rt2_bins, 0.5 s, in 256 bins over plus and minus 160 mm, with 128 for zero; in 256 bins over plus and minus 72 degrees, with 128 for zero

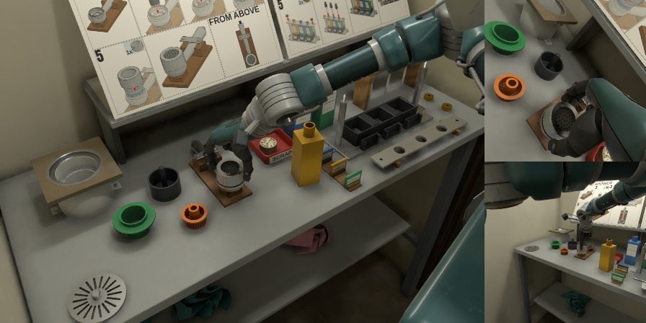R 575 -189 74, 0 0 -100, 98 19 0, 65, tips 15 7 124, 24 87 125, 6 87 126, -10 40 66, -22 39 59. Camera 84 276 680, 53 -54 -66, -73 -68 -3

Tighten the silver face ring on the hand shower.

0 129 128 128 128 128 136 102 128 133 128 128 123 128 128 123 128 128 128 128 128 128 128
